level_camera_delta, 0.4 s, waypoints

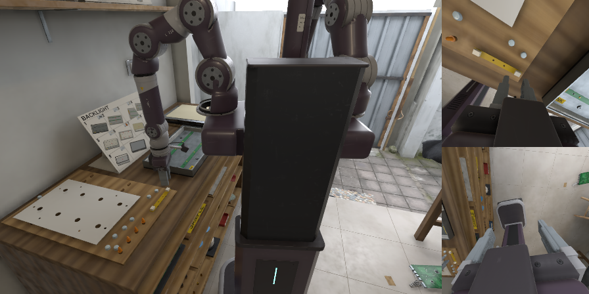R 293 371 945, 0 100 0, 100 0 -6, 94. L -223 558 723, 1 100 0, -1 0 100, 28. Base. Camera 637, -1 50 87, 100 1 0

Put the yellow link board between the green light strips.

R500500499500500500500 L470511408501535500500 B500500500
